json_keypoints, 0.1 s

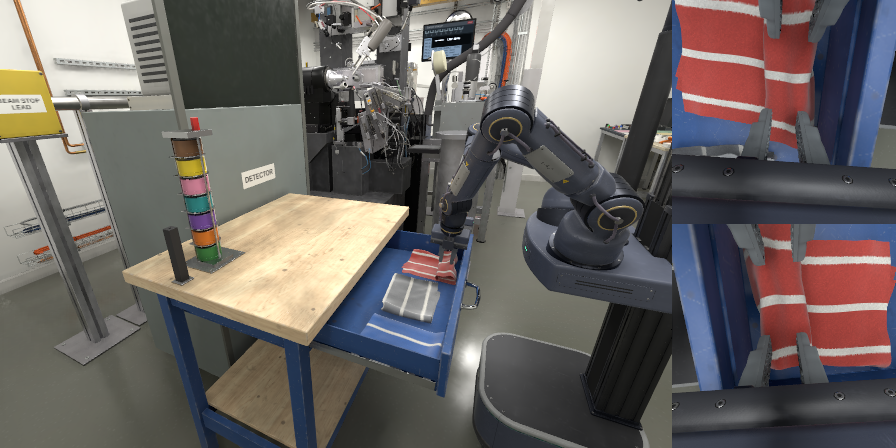R 400 28 743, 5 25 -97, 100 -1 5, 24. L 403 117 744, 6 -24 -97, -100 0 -6, 24. Base. Camera 315 1096 1247, 42 -83 -37, -90 -44 -3
{"right": {"points": [393.9, -1.8, 858.7, 378.1, 27.8, 741.4, 422.4, 27.5, 743.8]}, "left": {"points": [395.8, 145.4, 859.8, 380.9, 116.5, 742.2, 424.4, 116.6, 744.8]}, "base": [0.0, 0.0, 0.000]}

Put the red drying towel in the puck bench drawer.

{"right": {"points": [392.6, -1.4, 859.3, 370.9, 27.9, 742.9, 415.2, 28.0, 743.1]}, "left": {"points": [393.9, 144.9, 859.4, 373.3, 115.9, 742.7, 416.8, 115.9, 743.1]}, "base": [0.0, -0.2, 0.000]}
